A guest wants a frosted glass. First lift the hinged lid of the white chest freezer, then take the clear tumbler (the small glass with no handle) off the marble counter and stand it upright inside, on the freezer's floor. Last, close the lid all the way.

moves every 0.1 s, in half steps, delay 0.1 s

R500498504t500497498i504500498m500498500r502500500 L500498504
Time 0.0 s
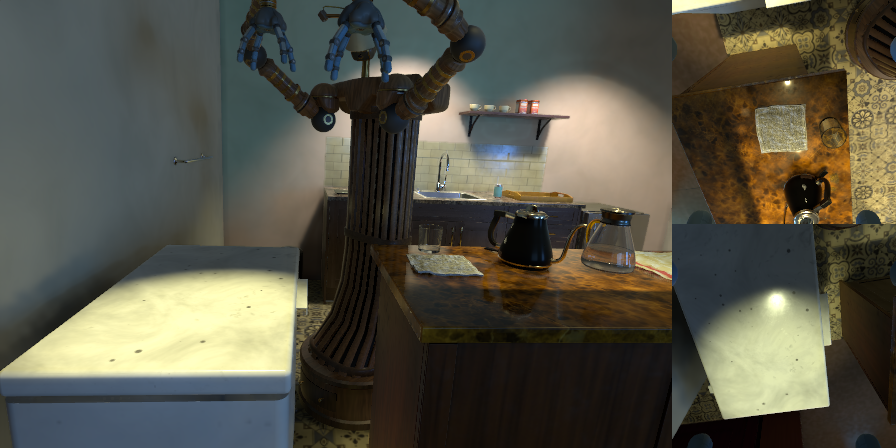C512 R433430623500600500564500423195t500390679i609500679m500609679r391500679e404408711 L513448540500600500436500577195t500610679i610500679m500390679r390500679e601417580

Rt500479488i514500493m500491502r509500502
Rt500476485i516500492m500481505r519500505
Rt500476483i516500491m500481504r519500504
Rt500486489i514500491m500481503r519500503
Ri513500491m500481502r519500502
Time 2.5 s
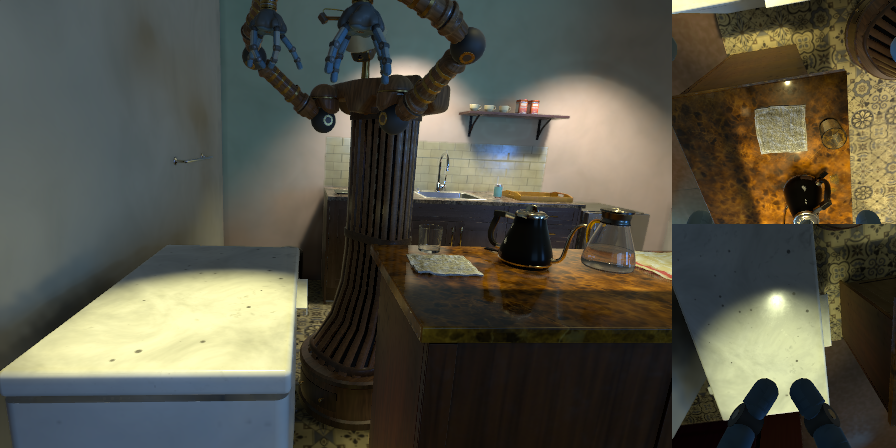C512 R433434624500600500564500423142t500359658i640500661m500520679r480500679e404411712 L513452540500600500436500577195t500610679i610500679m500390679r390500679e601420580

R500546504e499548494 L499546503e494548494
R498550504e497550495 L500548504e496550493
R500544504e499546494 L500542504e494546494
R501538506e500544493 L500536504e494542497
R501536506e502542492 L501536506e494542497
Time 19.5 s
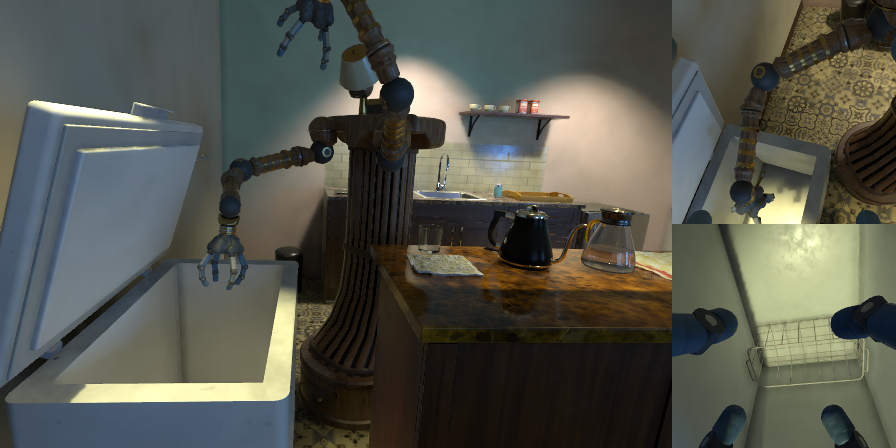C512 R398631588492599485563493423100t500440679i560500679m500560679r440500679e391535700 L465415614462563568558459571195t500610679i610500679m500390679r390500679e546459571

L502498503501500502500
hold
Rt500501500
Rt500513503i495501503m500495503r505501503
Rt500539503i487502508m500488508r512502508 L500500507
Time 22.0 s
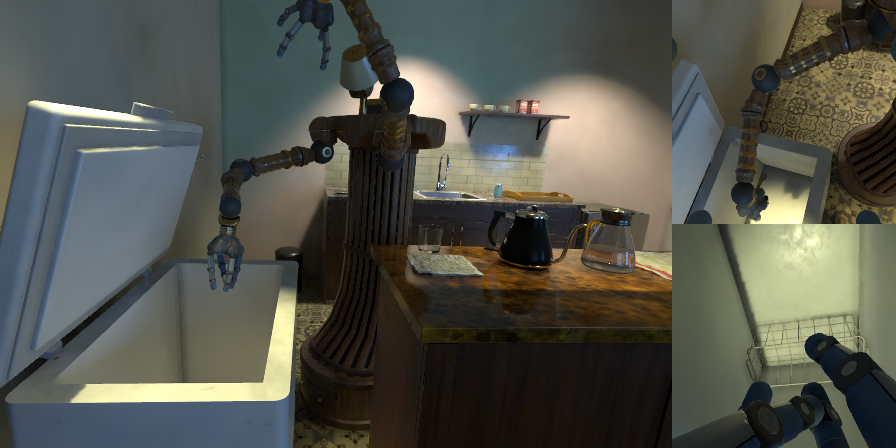C512 R398631588492598484564493423000t500527661i532505689m499537690r468504690e391535700 L465415614461562568558459570195t500610679i610500679m500390679r390500679e547459571

Rt500502498m500496499
Rt500501499
hold
hold
Rm500498500
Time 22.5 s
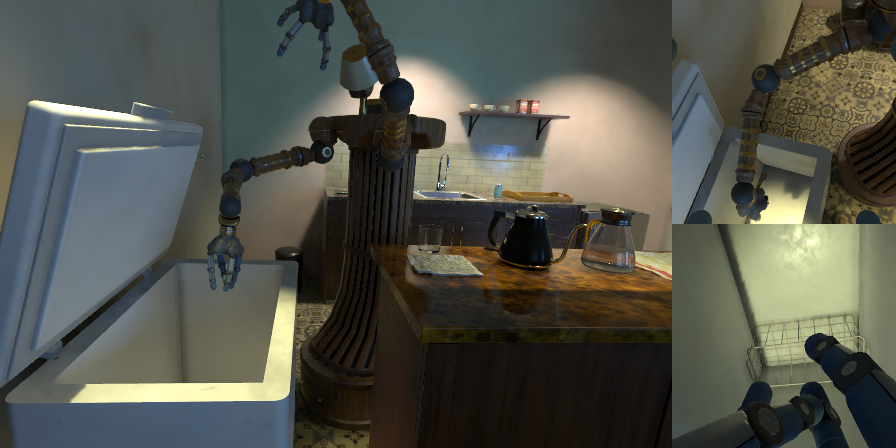C512 R398631588492598484564493423000t500527661i532505689m499535690r468504690e391535700 L465415614461562568558459570195t500610679i610500679m500390679r390500679e547459571

hold
hold
Rm500496499
hold
hold
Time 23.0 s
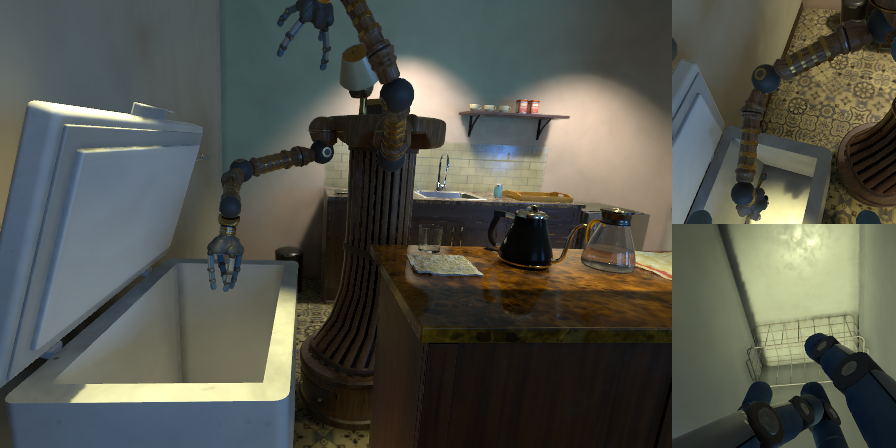C512 R398631588492598484564493423000t500527661i532505689m499535690r468504690e391535700 L465415614461562568558459570195t500610679i610500679m500390679r390500679e547459571

Rt500501499
hold
hold
hold
hold
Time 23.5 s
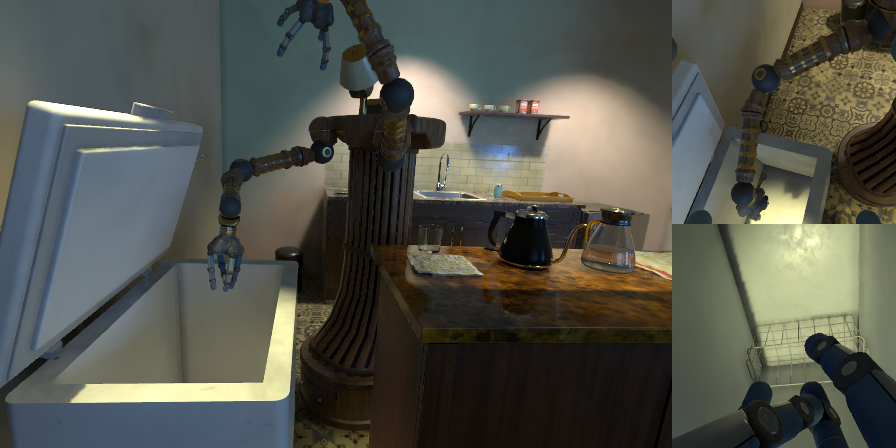C512 R398631588492598484564493423000t500527661i532505689m499535690r468504690e391535700 L465415614461562568558459570195t500610679i610500679m500390679r390500679e547459571

hold
Rt500500499m500498499
hold
Rt500504496
Rt500504497m500501500
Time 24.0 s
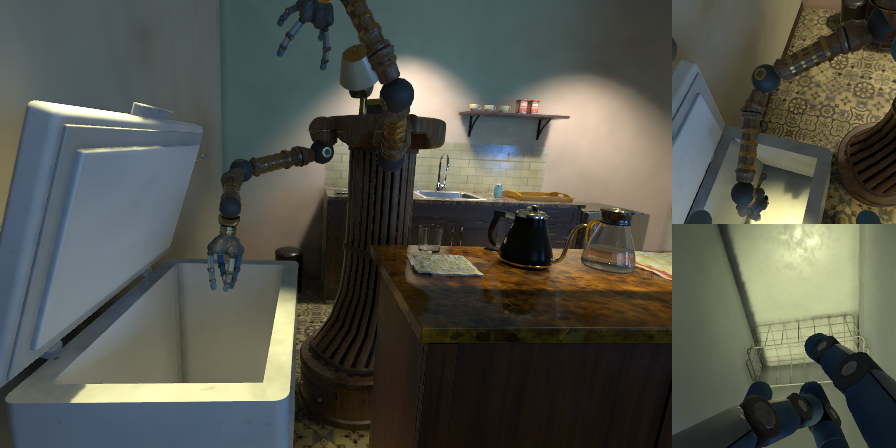C512 R398631588492598484564493423000t500527660i532505689m499534689r468504690e391535700 L465415614461562568558459570195t500610679i610500679m500390679r390500679e547459571

Rm500501501
Rm500501501
Rt500501499m500498500e507526500
Rm500495499e511554507
Rt500501499e515564510
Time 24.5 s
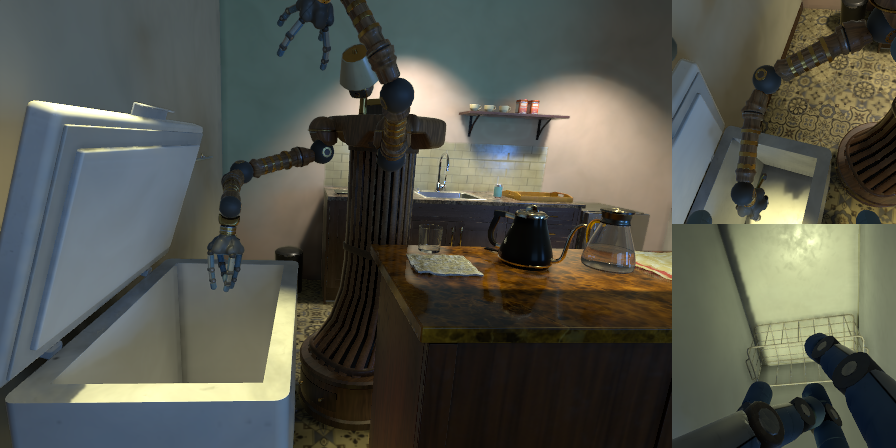C512 R398631588493599484564493423000t500528660i532505689m499537691r468504690e391541701 L465415614461562568558459570195t500610679i610500679m500390679r390500679e547459571

Rt500501499e520564507
Rm500496499e523560503
Re524556502
Rt500501499e528554500
Re531554498
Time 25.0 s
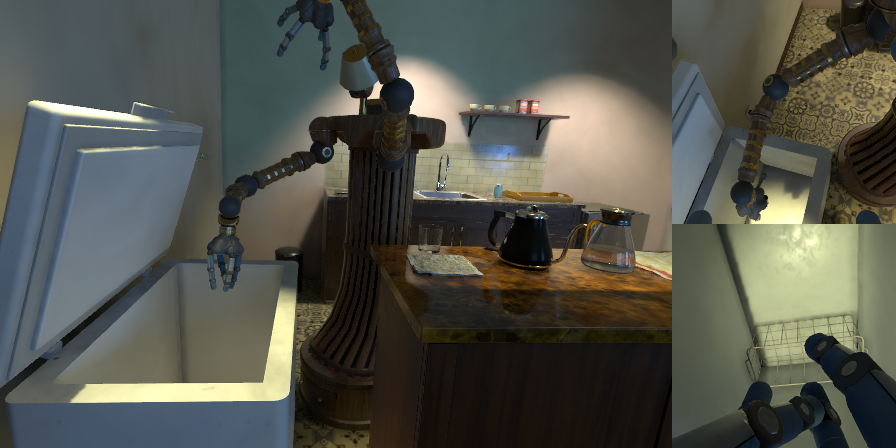C512 R398631588493599484564493423000t500528660i532505689m499536690r468504690e397557704 L465415614462562568558459570195t500610679i610500679m500390679r390500679e547459571

Re533552497
Re534548494
Re535544493
Re537542492
Re538540490
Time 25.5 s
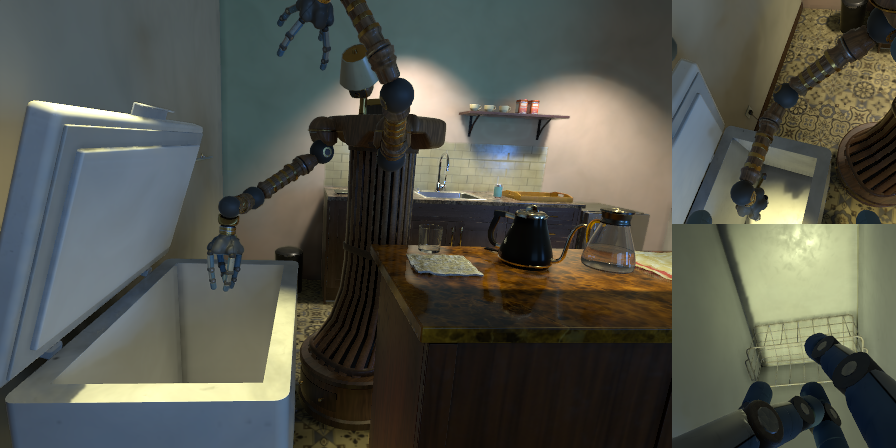C512 R398631588493599484564492423000t500528660i532505689m499535690r468504690e405570704 L465415614462562568558459570195t500610679i610500679m500390679r390500679e547459571

Rm500498500e540538489
Re540534489
Re540530486
Rt500503497m500496499e540528486
Re542524485
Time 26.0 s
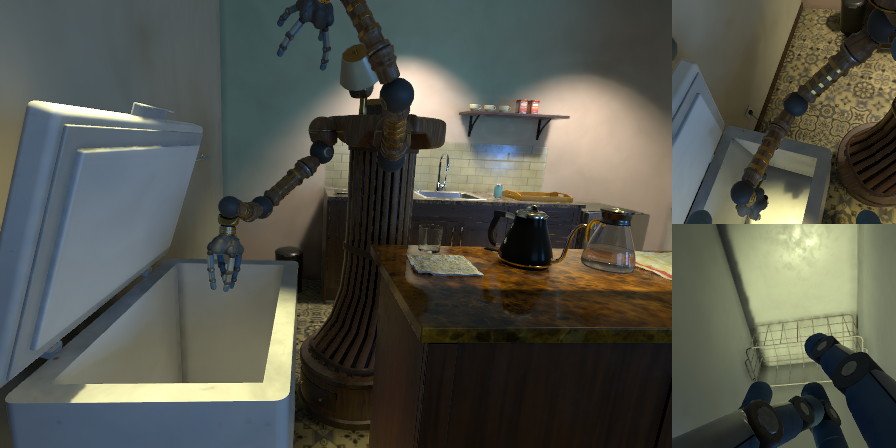C512 R398631588493599484564492423000t500528660i532505689m499536691r468504690e416580701 L465415614462562568558459570195t500610679i610500679m500390679r390500679e546459571

Rt500502498e541522483
Re541520483
Rm500497499e541518483
Re538514482
Rt500501499m500498499e538512482
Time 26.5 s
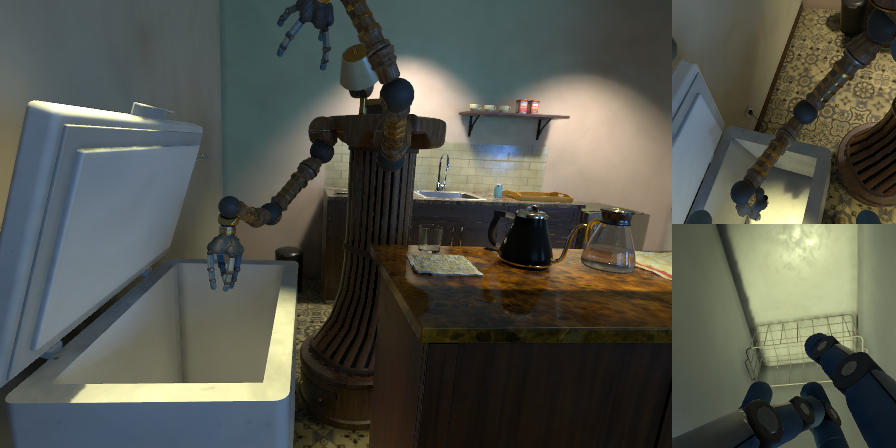C512 R398631588493599484564492423000t500528660i532505689m499536690r468504690e427587698 L465415614462562568558459570195t500610679i610500679m500390679r390500679e546459571

Rm500499500e539510480
Rm500499500e539508480
Re537506481
Rm500499500e537504481
Rt500502499e529502483
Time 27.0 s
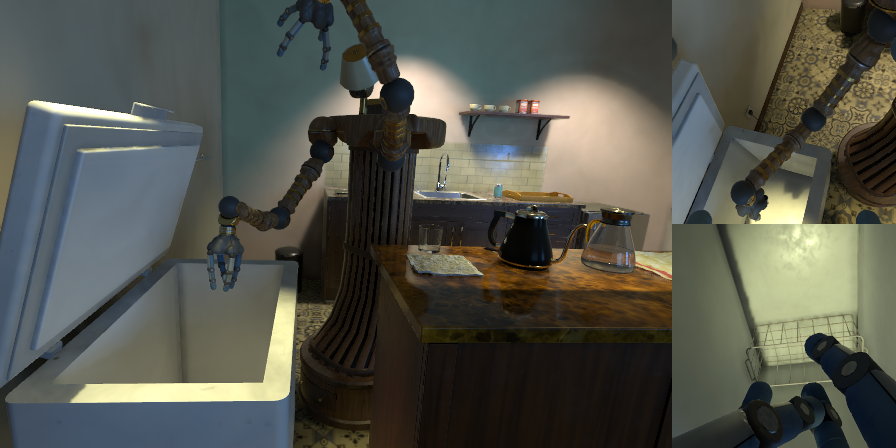C512 R398631588493599484564492423000t500528660i532505689m499537690r468504690e438590694 L465415614462562568558459570195t500610679i610500679m500390679r390500679e546459571

hold
R499498503t500501499m500498500
Rm500497500
Rt500501499m500496499
Rm500494499
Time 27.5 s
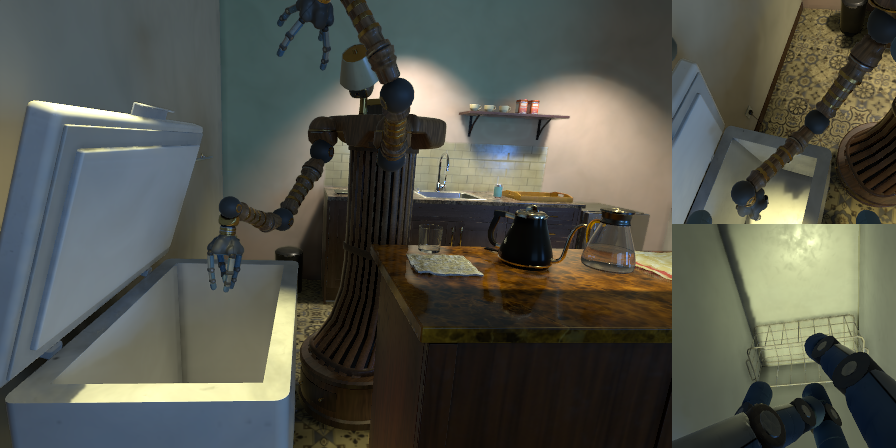C512 R398631588492598485564493423000t500528660i532505689m499538691r468504690e440590693 L465415614461562568558459570195t500610679i610500679m500390679r390500679e546459571

hold
R500496500
R497492499497500499500m500496499e506494490
R495486496m500497499e511494487
R494482494497500502500t500501498m500496499e513492483
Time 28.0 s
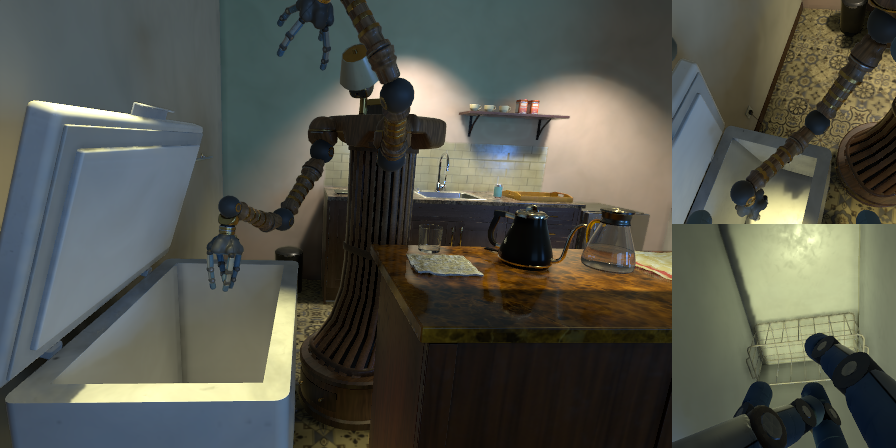C512 R397630587493598483564492423000t500528660i532505689m499537691r468504690e441590692 L465415614461562568558459570195t500610679i610500679m500390679r390500679e546459571

R491480492496500505500m500496499e517490481
R491480492495502503500m500497499e519488477
R491480492497502502500t500503497e523488475
R491482492498502504500e524488474
R493486495498500504500m500499500e529488474
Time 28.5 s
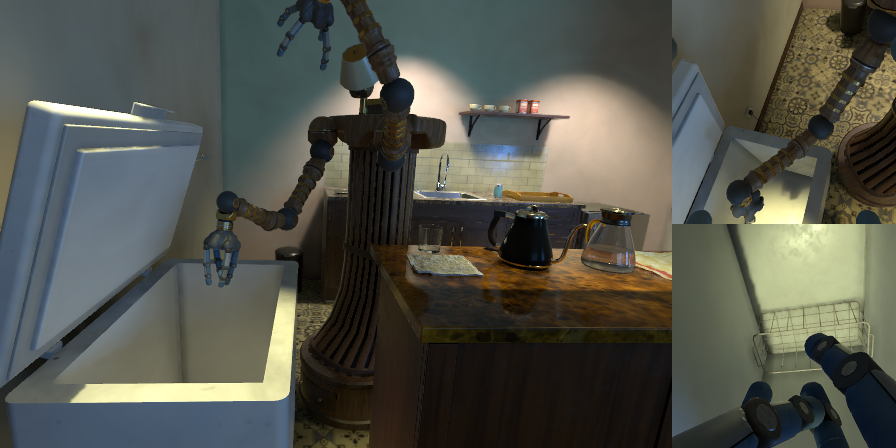C512 R394625584490598480563491423000t500528659i532505689m499536690r468504690e447588687 L465415614461562568558459570195t500610679i610500679m500390679r390500679e546459571

R495488499e532488475
R496492500498502501500e534488475
R499500503m500499500e534490475
R504506507503500501500m500498499e535488477
R506510510e535490480
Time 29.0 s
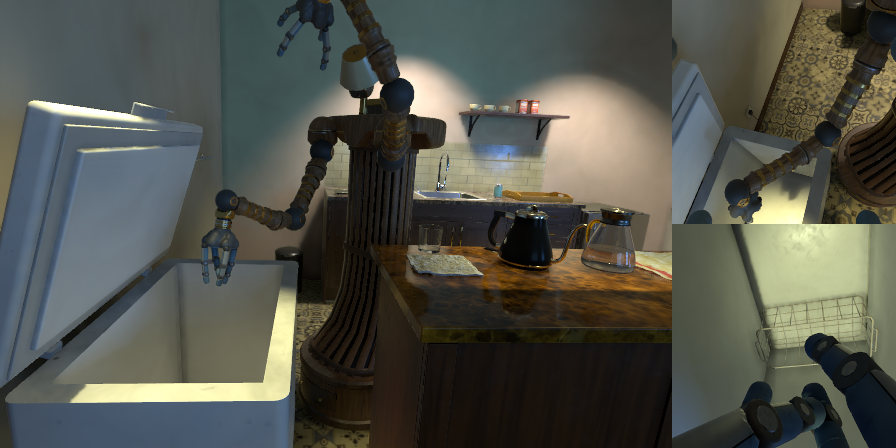C512 R394625584490597480563490423000t500529659i532505689m499537690r468504690e457586681 L465415614462562568558459570195t500610679i610500679m500390679r390500679e546459571

R509514511504500500500e534490483
R512516514503500498500t500503498m500501501e530492485
R512516514503500498500m500501501e527492487
R511516512504500500500t500501499e522490487
R510514510504498500500m500495499e516490488
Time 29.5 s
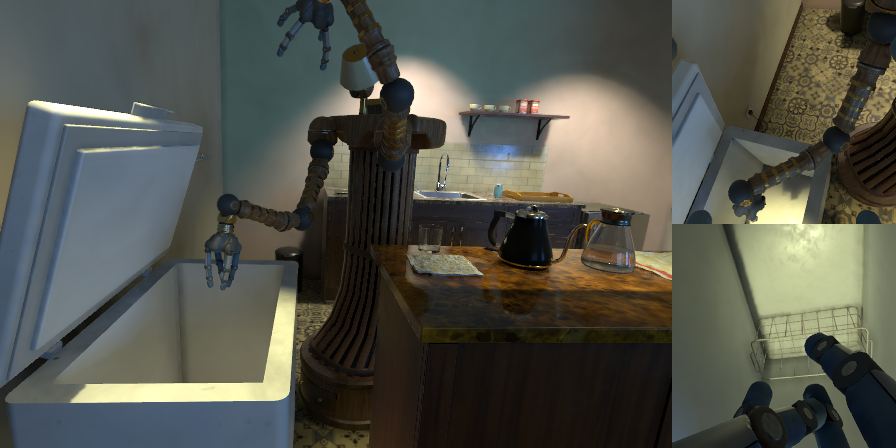C512 R396629587492598483563492423000t500530659i532505689m499540691r468504690e466585678 L465415614462562568558459570195t500610679i610500679m500390679r390500679e546459571

R508510509t500501500e509494492 L500498504
R505506509502500499500m500495499e503494494
hold
hold
hold
